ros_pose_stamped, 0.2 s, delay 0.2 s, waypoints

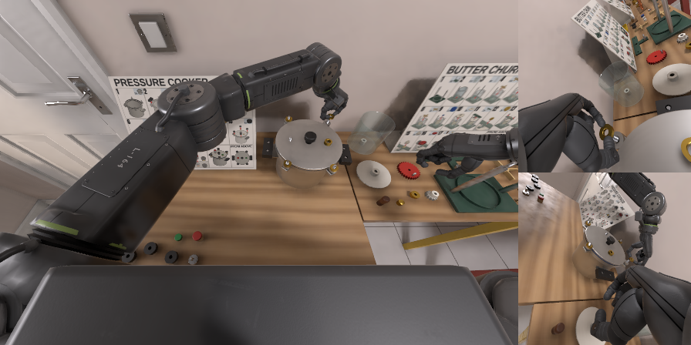R 336 -395 202, 0 0 -100, 65 76 0, 8, tips 15 25 91, 14 54 92, 5 36 62, -8 33 55, -18 33 50. L 562 -228 163, 0 0 -100, -50 87 0, 9, tips 15 -25 90, 15 -54 91, 5 -38 52, -9 -36 47, -19 -36 43. Base. Head 0 58. Camera 122 -3 538, 53 0 -85, 0 -100 0
right_pose: {position: {x: 0.3364, y: -0.3949, z: 0.2021}, orientation: {x: 0.344, y: 0.939, z: 0.000, w: 0.000}}
right_gripper: {position: 0.0077}
right_thumb: {thumb_x: 0.0145, thumb_y: 0.0248, thumb_z: 0.0906}
right_index: {index_x: 0.0145, index_y: 0.0542, index_z: 0.0921}
right_middle: {middle_x: 0.0053, middle_y: 0.0362, middle_z: 0.0618}
right_ring: {ring_x: -0.0085, ring_y: 0.0333, ring_z: 0.0552}
right_little: {little_x: -0.0177, little_y: 0.0333, little_z: 0.0498}
left_pose: {position: {x: 0.5616, y: -0.2276, z: 0.1626}, orientation: {x: 0.257, y: -0.966, z: 0.001, w: 0.002}}
left_gripper: {position: 0.0088}
left_thumb: {thumb_x: 0.0151, thumb_y: -0.0249, thumb_z: 0.0904}
left_index: {index_x: 0.0151, index_y: -0.0542, index_z: 0.0910}
left_middle: {middle_x: 0.0055, middle_y: -0.0383, middle_z: 0.0525}
left_ring: {ring_x: -0.0089, ring_y: -0.0362, ring_z: 0.0466}
left_little: {little_x: -0.0186, little_y: -0.0357, little_z: 0.0426}
base: {forward: 0.0000, left: 0.0000, turn_left: 0.000}
head: {pan: -0.001, tilt: 1.012}

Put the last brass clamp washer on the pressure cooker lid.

right_pose: {position: {x: 0.3364, y: -0.3950, z: 0.2021}, orientation: {x: 0.340, y: 0.940, z: -0.003, w: 0.000}}
right_gripper: {position: 0.0080}
right_thumb: {thumb_x: 0.0146, thumb_y: 0.0249, thumb_z: 0.0906}
right_index: {index_x: 0.0144, index_y: 0.0540, index_z: 0.0920}
right_middle: {middle_x: 0.0052, middle_y: 0.0363, middle_z: 0.0620}
right_ring: {ring_x: -0.0086, ring_y: 0.0335, ring_z: 0.0542}
right_little: {little_x: -0.0183, little_y: 0.0333, little_z: 0.0492}
left_pose: {position: {x: 0.5605, y: -0.2242, z: 0.1528}, orientation: {x: 0.261, y: -0.965, z: 0.000, w: 0.002}}
left_gripper: {position: 0.0000}
left_thumb: {thumb_x: 0.0165, thumb_y: -0.0359, thumb_z: 0.0853}
left_index: {index_x: 0.0158, index_y: -0.0448, index_z: 0.0870}
left_middle: {middle_x: 0.0055, middle_y: -0.0374, middle_z: 0.0533}
left_ring: {ring_x: -0.0082, ring_y: -0.0351, ring_z: 0.0477}
left_little: {little_x: -0.0181, little_y: -0.0352, little_z: 0.0430}
base: {forward: 0.0003, left: -0.0007, turn_left: 0.000}
head: {pan: 0.003, tilt: 1.010}
